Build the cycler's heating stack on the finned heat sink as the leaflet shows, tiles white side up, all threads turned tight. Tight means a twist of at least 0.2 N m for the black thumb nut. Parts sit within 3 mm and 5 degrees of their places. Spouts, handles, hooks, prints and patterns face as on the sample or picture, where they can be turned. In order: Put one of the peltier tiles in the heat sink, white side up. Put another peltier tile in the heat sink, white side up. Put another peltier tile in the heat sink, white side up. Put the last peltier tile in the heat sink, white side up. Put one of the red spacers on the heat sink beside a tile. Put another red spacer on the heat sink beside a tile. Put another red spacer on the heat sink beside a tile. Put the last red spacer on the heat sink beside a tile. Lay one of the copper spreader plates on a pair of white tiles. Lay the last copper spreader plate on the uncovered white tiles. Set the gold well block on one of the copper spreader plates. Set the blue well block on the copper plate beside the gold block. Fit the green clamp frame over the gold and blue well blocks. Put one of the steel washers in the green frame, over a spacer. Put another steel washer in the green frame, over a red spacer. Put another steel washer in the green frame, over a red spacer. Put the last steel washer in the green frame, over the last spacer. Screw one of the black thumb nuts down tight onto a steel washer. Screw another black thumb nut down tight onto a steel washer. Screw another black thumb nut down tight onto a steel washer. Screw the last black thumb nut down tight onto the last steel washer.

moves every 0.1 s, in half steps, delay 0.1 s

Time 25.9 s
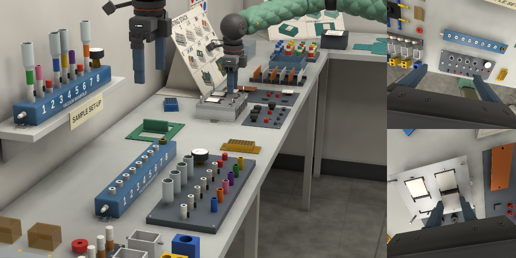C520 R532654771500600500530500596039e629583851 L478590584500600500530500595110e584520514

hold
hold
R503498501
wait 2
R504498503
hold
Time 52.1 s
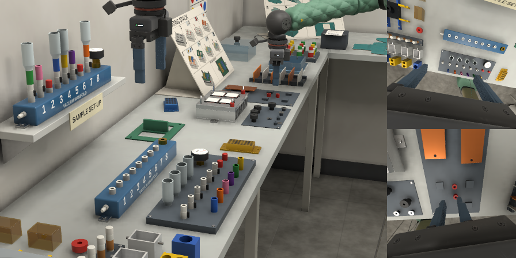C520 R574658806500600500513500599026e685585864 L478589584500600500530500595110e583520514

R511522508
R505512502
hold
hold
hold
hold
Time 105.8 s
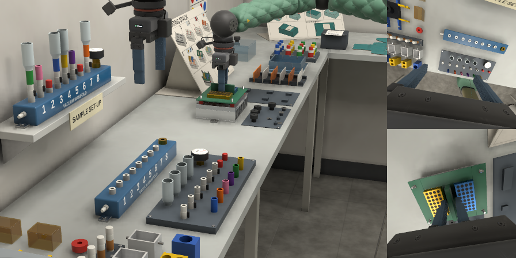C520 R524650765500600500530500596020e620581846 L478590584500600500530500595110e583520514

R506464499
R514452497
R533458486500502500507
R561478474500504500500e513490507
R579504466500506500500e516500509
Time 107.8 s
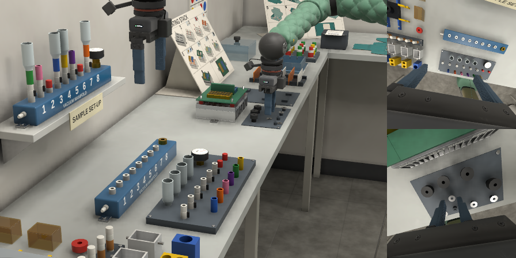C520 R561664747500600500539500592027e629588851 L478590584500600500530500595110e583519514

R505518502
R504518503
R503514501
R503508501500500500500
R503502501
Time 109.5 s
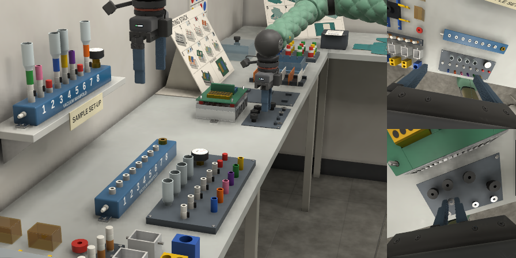C520 R555658746500600500542500591016e623584848 L478590584500600500530500595110e583520514

R414444493500512500500e440474465
R420458491501510502500
R434476493499508503500
R449492494499508503500
R472506499
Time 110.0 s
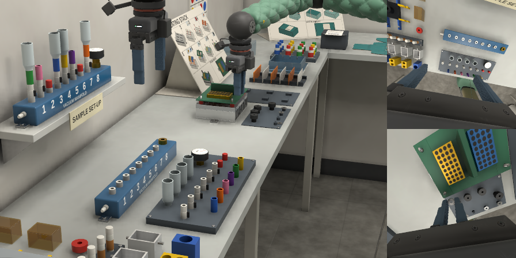C520 R533647743500600500551500586016e611579841 L478590584500600500530500595110e583519514

R491510500
R501508502500500500500
hold
hold
hold
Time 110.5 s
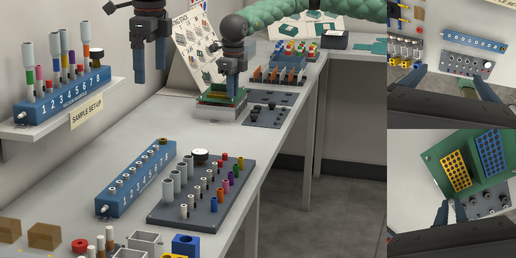C520 R531649743500600500552500586016e610580840 L478590584500600500530500595110e583519514

R504502500
R504506500
R504508500
R503508501
R503508501
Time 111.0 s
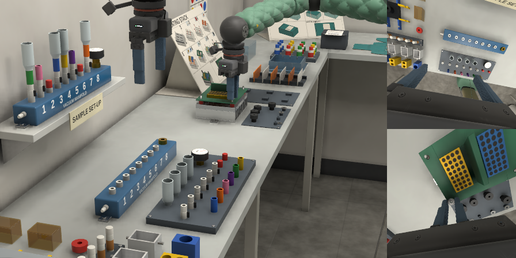C520 R531651743500600500552500586016e610582840 L478590584500600500530500595110e583519514

R504510503
R504510503
R503506501
hold
hold
R503500501500500500510
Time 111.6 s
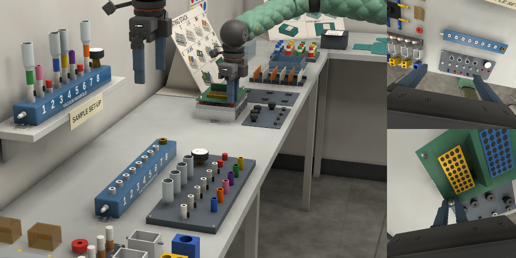C520 R531653743500600500552500586016e610583840 L478590584500600500530500595110e583519514

R503500501500500500507
hold
hold
R501494502
R501484502
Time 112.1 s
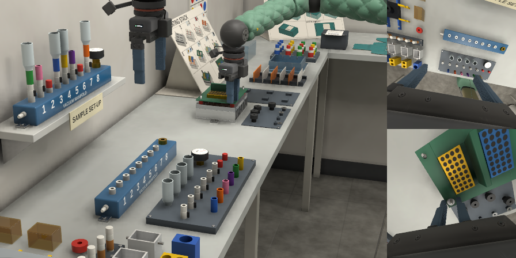C520 R531653743500600500552500586023e610583840 L478590584500600500530500595110e583519514

R507476501500496500500
R518478499500490500500
R529488495500482500504
R542496493500474500500e507498505
R550502491500468500500e511500508
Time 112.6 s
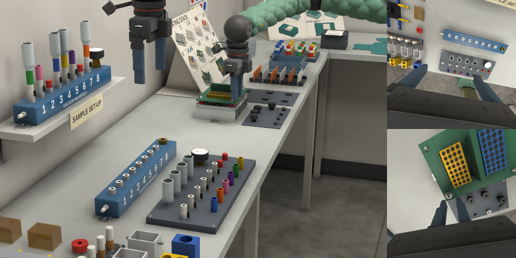C520 R537650742500600500540500592027e612581842 L478590584500600500530500595110e583519514

R551506493500466500500e511504508
R551508493500464500500
R552510492500464500500
R554516491499466498500
R552514490500464500500
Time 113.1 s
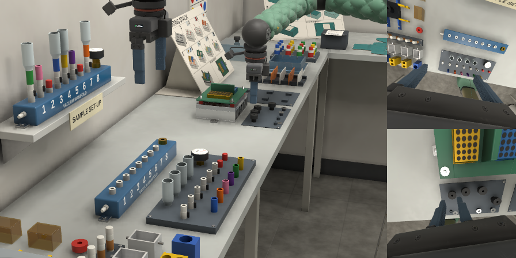C520 R550653739500600500507500600027e617582845 L478590584500600500530500595110e583519514

R552516492500464500500
R552518492500464500500
R550520491500466500500
R548522492499470498500e505508504
R540522494499474498500
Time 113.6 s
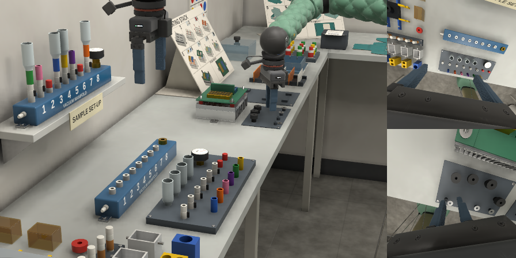C520 R564659736500600500475500597027e621585847 L478590584500600500530500595110e583519514

R532520496500478500500
R523518496500486500500
R513516499500492500500
R507512501
hold
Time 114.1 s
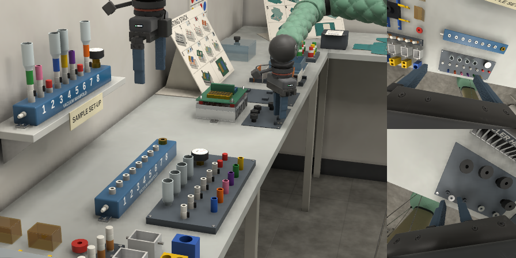C520 R569664735500600500463500593027e622587847 L478590584500600500530500595110e583520514

hold
hold
R503504501
R505510502
R505516502
R503520501
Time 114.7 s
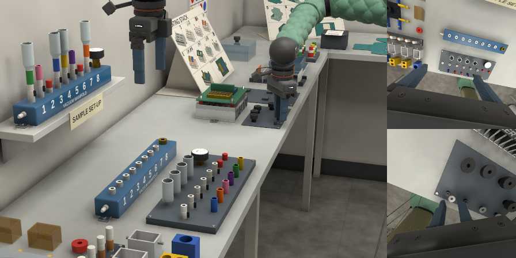C520 R569666735500600500463500593027e622589847 L478590584500600500530500595110e583520514

R503516501
R503508501
R503502501
hold
R503500501498500501485
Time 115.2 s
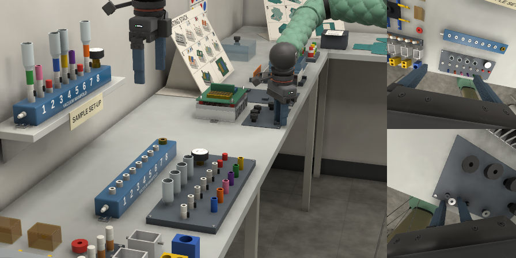C520 R569669735500600500463500593027e622590847 L478590584500600500530500595110e583520514

hold
hold
hold
hold
hold
R501494502500500500494
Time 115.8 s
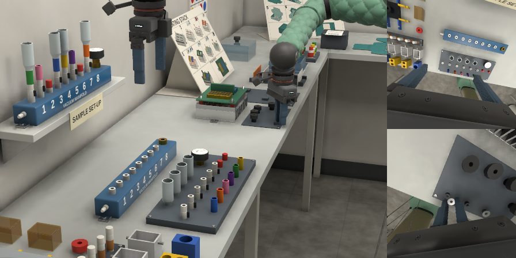C520 R569669735500600500463500593017e622590847 L478590584500600500530500595110e583520514

R501482502
R489462504
R469444510
R446438514e484464491 Le485498510
R425440518e474466487 Le487498509
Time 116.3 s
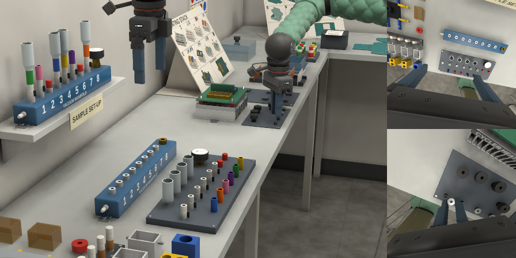C520 R562658737500600500463500593017e621584847 L478590584500600500530500595110e583520514

R411448521e469476481
R406456524e465480478
R404462525
R403464526
R404474525
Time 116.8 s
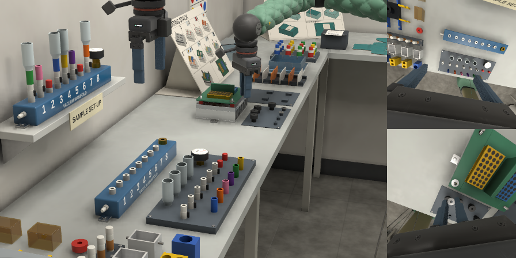C520 R536647743501600500463501593017e613578842 L478590584500600500530500595110e583519514

R402476524
R403484523e451496465
R411492524e454498466
R426502520e457504467
R444514515e465514474
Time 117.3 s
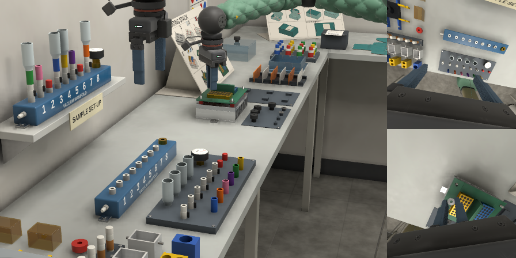C520 R510644749501600500463501593017e603577835 L478590584500600500530500595110e583520514

R467520511
R488520507
R501514502
hold
hold
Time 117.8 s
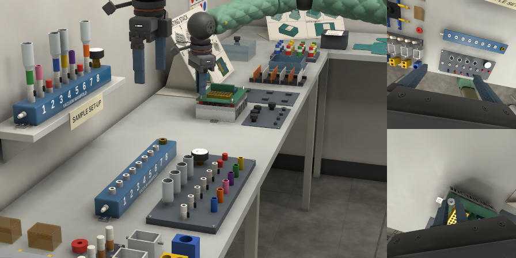C520 R506649751500600500463500593017e601579834 L478590584500600500530500595110e584520514

hold
R503502501
R505506502
R505508502
R503506501
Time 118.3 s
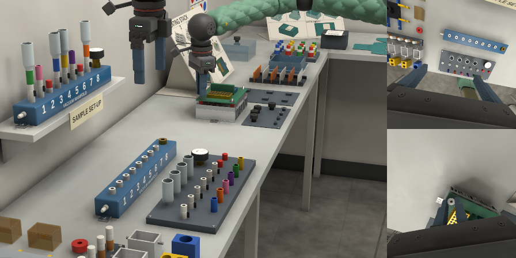C520 R506650751500600500463500593017e601580834 L478590584500600500530500595110e584520514

R503508501
R503510501
R503508501
R503506501
hold
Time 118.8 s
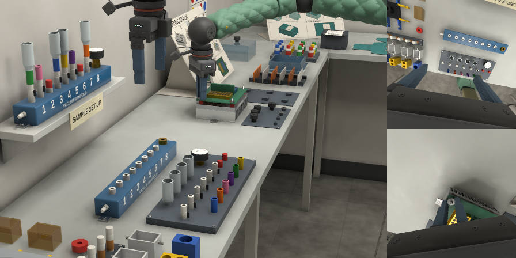C520 R506653751500600500463500593017e601582834 L478590584500600500530500595110e584520514

hold
R503500501500500500510
R503500501500500500507
hold
hold
R503498501
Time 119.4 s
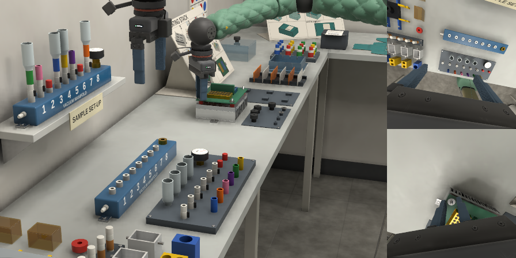C520 R506653750500600500463500593024e601582833 L478590584500600500530500595110e583520514

R503488501
R505474502500500500503
R518454504
R537442505500504500500
R565448506500506500500
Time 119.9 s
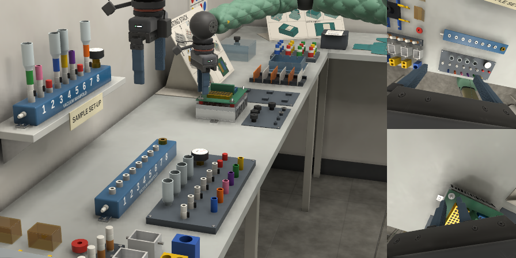C520 R510645751500600500464500593027e604578836 L478590584500600500530500595110e584520514

R589462508500508500500e544484531
R599480510498510501500e554490536
R601492509498510501500e556498535
R603504510499510498500
R603512510501510497500
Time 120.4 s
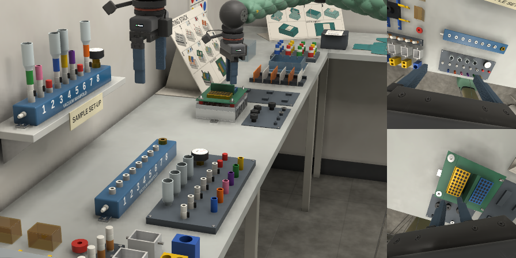C520 R536641753499600500472500596027e621575846 L478590584500600500530500595110e584520514

R601518509499510498500
R601524509500510500500
R596532509500510500500e556516527
R593540508499510498500e550518520
R579546507499508498500
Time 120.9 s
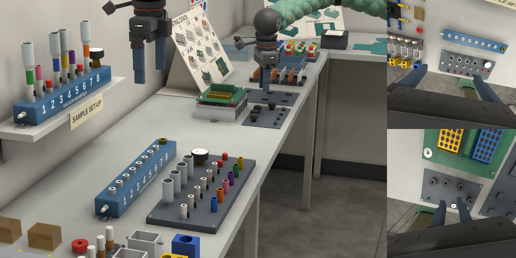C520 R562648755500600500482500598027e638579855 L478589584500600500530500595110e583519514

R565550506500506500500
R546548505500504500500
R529540502
R515528503499502498500
R507518501
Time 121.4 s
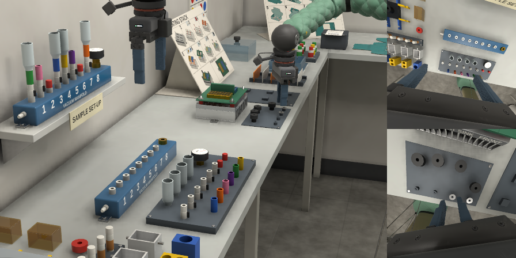C520 R573660756500600500485500599027e645586857 L478590584500600500530500595110e583519514

hold
R503500501
hold
hold
R499504503
R498510505
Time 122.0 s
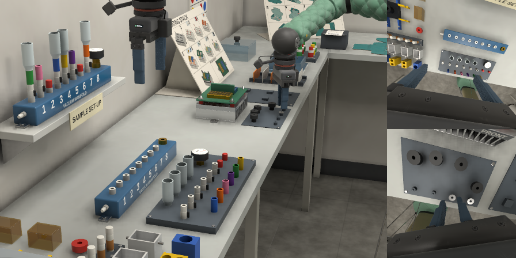C520 R573662756500600500486500599027e645586857 L478590584500600500530500595110e583519514

R500516504
R502520504501500502500
R501516502
R501508502
R503502501
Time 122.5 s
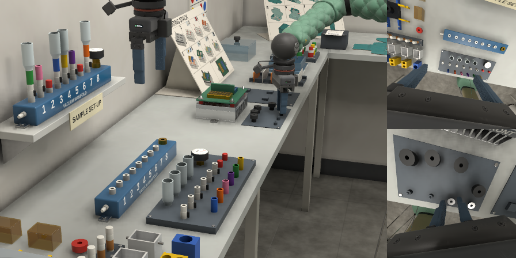C520 R572666756500600500485500599027e645589857 L478590584500600500530500595110e583519514

R503500501
hold
R501498502500500500485
Re493496499
hold
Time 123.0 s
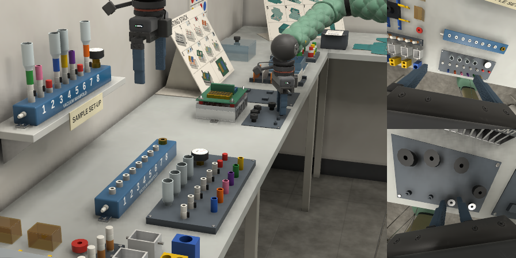C520 R572667756500600500485500599016e645588857 L478590584500600500530500595110e583520514

hold
R503496501
R503488501500500500495
R501474502
R487458514
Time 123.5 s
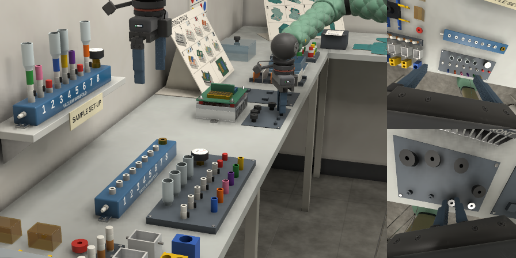C520 R572664756500600500485500599016e645587857 L478590584500600500530500595110e583520514

R469446526
R450444539
R439446547e492472498
R433454553
R430460555
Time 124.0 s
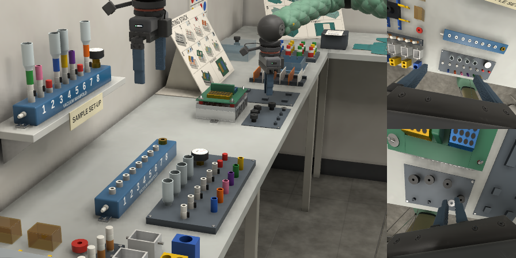C520 R558650767500600500485500599016e645580857 L478590584500600500530500595110e583520514

R435472552
R442478548
R455492538e477498492
R465504528e477498492
R481512515
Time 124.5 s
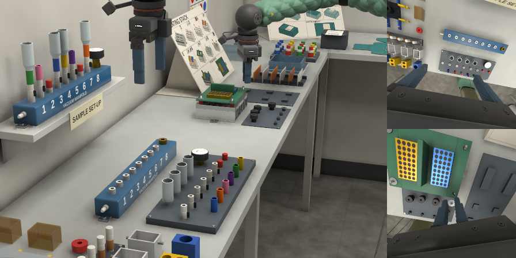C520 R543647778500600500485500599016e642579856 L478590584500600500530500595110e583519514

R497512506
hold
hold
hold
R503500501
hold
